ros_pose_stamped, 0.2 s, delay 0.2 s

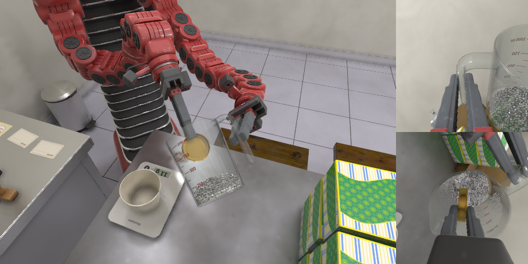R 777 29 311, 83 0 -55, 55 1 83, 13. L 864 92 362, 70 -62 36, -31 -71 -62, 9. Camera 1099 -82 695, -62 25 -74, 41 91 -4
right_pose: {position: {x: 0.7767, y: 0.0288, z: 0.3113}, orientation: {x: 0.620, y: 0.627, z: 0.330, w: 0.337}}
right_gripper: {position: 0.0129}
left_pose: {position: {x: 0.8643, y: 0.0924, z: 0.3624}, orientation: {x: -0.422, y: 0.378, z: -0.824, w: 0.002}}
left_gripper: {position: 0.0095}

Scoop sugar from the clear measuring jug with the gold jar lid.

right_pose: {position: {x: 0.8314, y: 0.0277, z: 0.2784}, orientation: {x: 0.619, y: 0.628, z: 0.335, w: 0.332}}
right_gripper: {position: 0.0000}
left_pose: {position: {x: 0.8637, y: 0.0922, z: 0.3634}, orientation: {x: -0.421, y: 0.375, z: -0.826, w: 0.001}}
left_gripper: {position: 0.0000}
